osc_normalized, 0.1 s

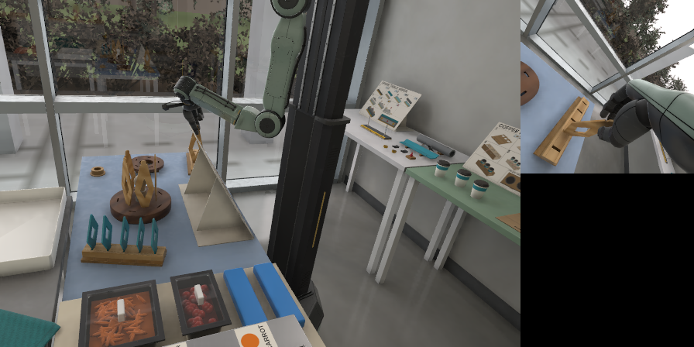R 223 -374 958, -32 2 -95, -33 -94 10, 19, tips 19 37 148, 30 75 150, 8 75 150, -13 48 80. Base. Camera 815 974 1486, -52 -73 -44, -84 53 11

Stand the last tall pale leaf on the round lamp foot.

[0.000, 0.000, 0.000, 0.000, 0.000, 0.000, 0.67, 0.000, 0.000, 0.000, 0.000, -0.006, 0.000, 0.000, -0.007, 0.000, 0.000, 0.000, 0.000, 0.000, 0.000, 0.000]
